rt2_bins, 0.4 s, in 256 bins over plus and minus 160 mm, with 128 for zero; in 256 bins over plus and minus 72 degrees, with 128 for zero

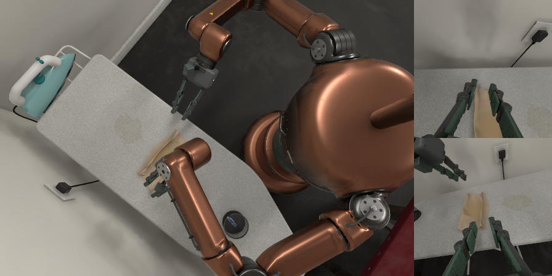R 562 -147 980, 54 64 -55, 77 -64 0, 31. L 682 98 1002, 56 27 -78, 45 -89 1, 31. Camera 513 83 1990, -3 -12 -99, -99 13 1

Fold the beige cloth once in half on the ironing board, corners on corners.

0 126 115 136 128 128 128 198 121 140 140 128 128 128 198
